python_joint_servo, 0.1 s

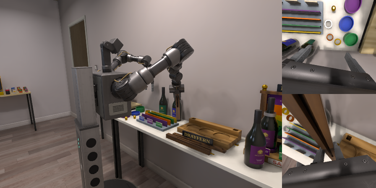R joints 126 19 -127 108 -39 7 -48, 577 -91 236, 33 29 -90, 74 -67 5, 28. L joints 128 30 -128 93 -72 31 147, 557 301 261, 0 0 -100, 0 100 0, 110. Torso joints 641. Base. Camera -308 -1114 542, 47 86 -19, 87 -49 -4
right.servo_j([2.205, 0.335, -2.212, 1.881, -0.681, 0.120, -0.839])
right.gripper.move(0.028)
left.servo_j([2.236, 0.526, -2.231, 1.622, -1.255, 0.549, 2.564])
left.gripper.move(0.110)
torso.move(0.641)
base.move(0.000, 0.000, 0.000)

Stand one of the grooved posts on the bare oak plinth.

right.servo_j([2.158, 0.433, -2.185, 1.832, -0.626, 0.160, -1.094])
right.gripper.move(0.000)
left.servo_j([2.236, 0.523, -2.231, 1.620, -1.256, 0.550, 2.563])
